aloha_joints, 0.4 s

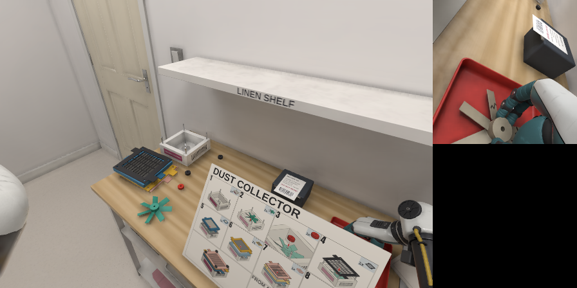R joints 32 57 74 84 -85 -57, 486 -523 28, 0 0 -100, 69 72 0, 24, tips 15 30 123, 24 69 125, 5 69 125, -10 43 56, -22 42 51. Torso joints 241. Base. Camera 70 -170 647, 82 13 -55, 15 -99 -1
[0.553, 0.999, 1.297, 1.467, -1.492, -0.994, 0.24, 0.015, 0.030, 0.123, 0.024, 0.069, 0.125, 0.005, 0.069, 0.125, -0.010, 0.043, 0.056, -0.022, 0.042, 0.051, 0.241, 0.000, 0.000, 0.000]

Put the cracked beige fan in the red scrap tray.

[0.551, 1.000, 1.297, 1.467, -1.490, -0.996, 0.26, 0.015, 0.029, 0.123, 0.024, 0.071, 0.125, 0.005, 0.070, 0.125, -0.010, 0.043, 0.056, -0.021, 0.042, 0.052, 0.241, 0.000, 0.000, 0.000]
